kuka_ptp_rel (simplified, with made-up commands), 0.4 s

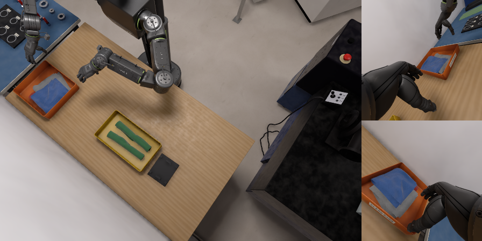R joints 127 56 -124 112 75 -57 59, 546 -234 999, 1 0 -100, 100 4 1, 70, tips 12 -2 104, 18 81 105, 3 80 105, -11 81 102, -24 81 89. L joints 81 51 -66 128 68 -68 48, 463 71 1024, 7 -21 -98, -83 52 -17, 70, tips 13 2 104, 17 -81 105, 3 -80 106, -10 -81 102, -23 -78 91. Torso joints 653. Base. Camera 623 803 2095, -22 -17 -96, -60 80 0

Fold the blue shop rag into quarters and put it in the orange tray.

R: PTP_REL {A1 4.43, A2 5.73, A3 1.23, A4 7.32, A5 -0.23, A6 -3.74, A7 0.39}
R: GRIP(69.7)
L: PTP_REL {A1 3.97, A2 2.40, A3 -1.07, A4 4.44, A5 -1.07, A6 -4.31, A7 6.94}
L: GRIP(69.9)
SET_torso({t1 1.0})
